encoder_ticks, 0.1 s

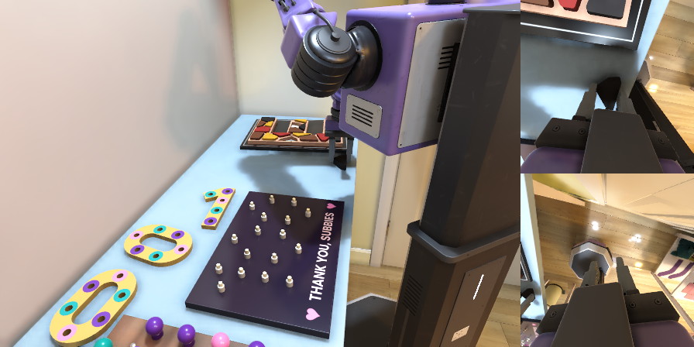R joints 163 0 -21 134 20 -35 -9, 353 -349 143, 0 0 -100, -21 -98 0, 33. L joints 128 -1 41 131 -72 -36 82, 281 45 27, 0 0 -100, -58 -81 0, 38. Torso joints 742. Base. Camera -458 569 473, 82 -29 -49, -37 -93 -6
3902,2050,1813,3576,2278,1654,1950,33,3506,2040,2519,3537,1229,1636,2986,38,742,0,0,2048

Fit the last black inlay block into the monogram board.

3903,2050,1813,3577,2278,1654,1950,33,3530,2068,2538,3552,1274,1611,2956,0,742,0,0,2048
